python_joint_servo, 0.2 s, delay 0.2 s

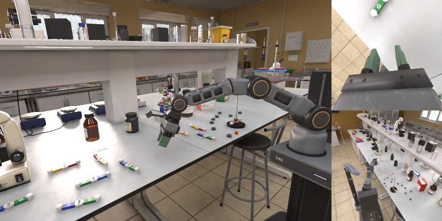R joints 24 55 50 3 50 -7, 694 -270 1014, 40 -13 -91, -31 -95 0, 40. Torso joints 521. Base. Camera 1027 441 1369, -43 -86 -26, -89 46 -5
arm.servo_j([0.414, 0.955, 0.878, 0.056, 0.872, -0.124])
arm.gripper.move(0.040)
torso.move(0.521)
base.move(0.000, 0.000, 0.000)

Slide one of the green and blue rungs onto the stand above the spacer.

arm.servo_j([0.414, 0.956, 0.877, 0.055, 0.874, -0.124])
base.move(0.091, 0.002, 0.037)
